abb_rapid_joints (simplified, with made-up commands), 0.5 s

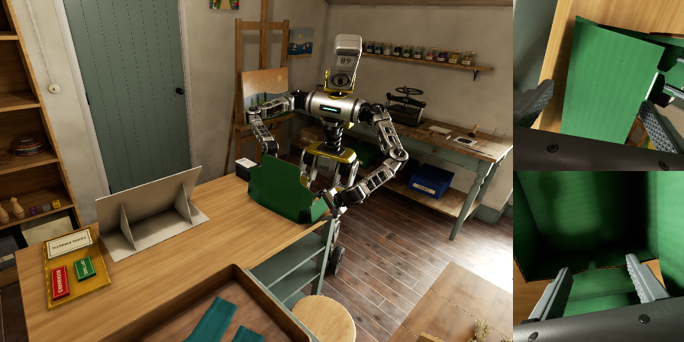R joints 78 29 -95 82 80 -77 -31, 496 -131 84, 2 0 -100, 100 -7 2, 66. L joints 61 37 -76 59 120 -69 0, 518 149 74, -9 -71 -70, -8 -69 72, 104. Torso joints 459. Base. Camera 1580 475 845, -74 -46 -48, -55 84 4
T_ROB_R: MoveAbsJ [78.1,29.0,-95.0,82.1,80.2,-77.1,-31.1], v10, fine, tool0;
T_ROB_R: g_MoveTo 65.5;
T_ROB_L: MoveAbsJ [61.4,36.6,-75.8,59.2,119.8,-69.2,0.0], v10, fine, tool0;
T_ROB_L: g_MoveTo 104.1;
Set_torso [458.7];
Set_base [0.0,0.0,0.0];

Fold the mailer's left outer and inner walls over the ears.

T_ROB_R: MoveAbsJ [77.4,28.5,-95.3,80.7,80.6,-76.8,-31.9], v20, fine, tool0;
T_ROB_R: g_MoveTo 65.8;
T_ROB_L: MoveAbsJ [64.1,35.9,-77.5,67.0,117.9,-65.5,8.8], v100, fine, tool0;
Set_torso [457.2];
